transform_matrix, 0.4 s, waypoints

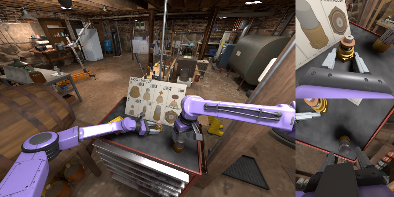R 446 -155 116, 0 0 -100, 33 -94 0, 70. L 569 -30 20, 26 -87 -41, -96 -29 0, 51. Base. Camera 138 4 566, 82 4 -57, 5 -100 0
right matrix: 0.945 0.327 0.005 0.446 0.327 -0.945 -0.003 -0.155 0.004 0.004 -1.000 0.116; gripper: 0.070
left matrix: 0.115 -0.958 0.262 0.569 -0.392 -0.286 -0.874 -0.030 0.913 -0.003 -0.408 0.020; gripper: 0.051
base: 0.000 0.000 0.000

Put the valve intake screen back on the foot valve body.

right matrix: 0.945 0.326 0.004 0.446 0.326 -0.945 -0.003 -0.154 0.003 0.004 -1.000 0.068; gripper: 0.064
left matrix: 0.117 -0.957 0.264 0.570 -0.392 -0.288 -0.873 -0.030 0.912 -0.001 -0.409 0.020; gripper: 0.041
